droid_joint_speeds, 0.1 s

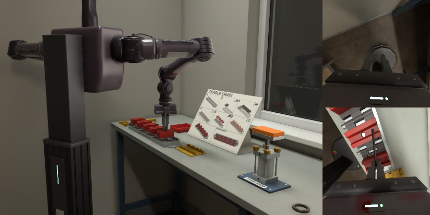R joints 93 49 -118 117 -66 -10 -66, 382 -197 92, 0 0 -100, 66 -75 0, 4. L joints 79 97 -96 132 -77 -10 -22, 285 369 141, 0 0 -100, 57 -82 0, 26. Torso joints 791. Base. Camera -977 -970 471, 85 50 -17, 51 -86 0

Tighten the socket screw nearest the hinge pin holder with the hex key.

[-0.19, 0.04, 0.26, -0.02, -0.17, -0.10, 1.93, 1.00, 0.00, 0.00, 0.00, 0.00, 0.00, 0.00, 0.00, 0.77, 0.000, 0.000, 0.000, 0.00]
